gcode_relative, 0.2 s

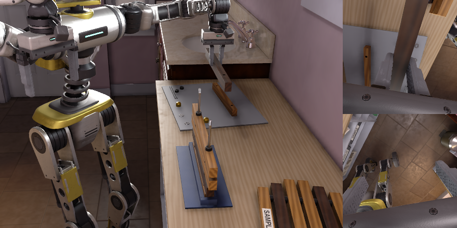R 336 -322 437, 0 0 -100, 0 -100 0, 110. L 339 375 297, -1 1 -100, -72 -69 0, 22. Base. Camera 1054 -799 778, -55 70 -46, 78 62 1

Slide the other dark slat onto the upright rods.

T2 G91 G1 X13.3 Y-43.2 Z14.3 A-0.2 B-0.1 C-0.4 S16.0
